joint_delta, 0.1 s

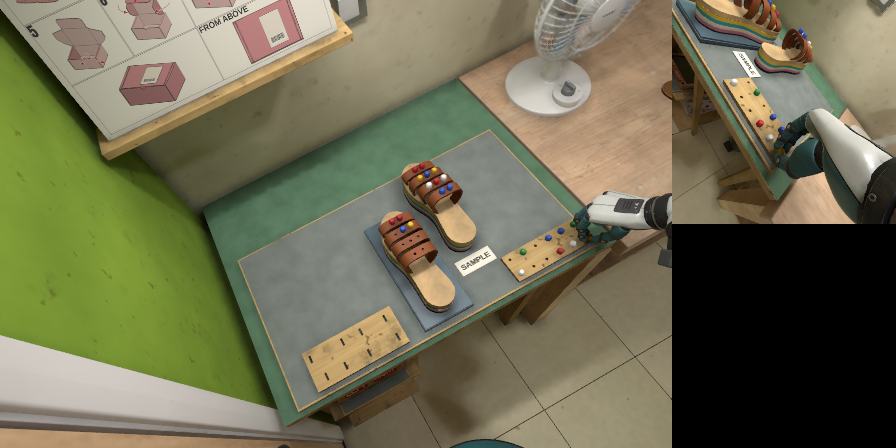R joints -7 63 90 80 -45 -27, 421 -516 47, 5 2 -100, 95 32 6, 5, tips 16 35 124, 24 55 125, 7 57 125, -10 41 62, -21 40 56. Torso joints 451. Base. Camera 338 22 896, 47 -16 -87, -58 -79 -17

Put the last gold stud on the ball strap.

R474555580479512604495t501506498i499498499m499496499r500501498l500500498 B500500500
